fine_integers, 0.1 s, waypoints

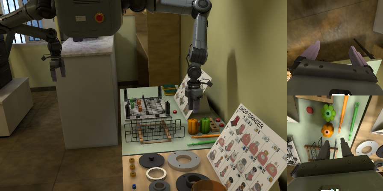R -166 -522 162, 0 0 -100, -91 -41 0, 36. L 251 310 251, 0 0 -100, 96 -28 0, 94. Base. Camera -1530 -301 742, 94 3 -34, 1 -100 -4
-16559,-52168,16223,-26376,17027,65,3580,25056,31038,25101,25168,18784,-68,9400,0,0,0

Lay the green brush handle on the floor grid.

-19040,-53629,16137,-25783,17906,58,3580,25079,30962,25091,25157,18754,9,9400,0,0,3
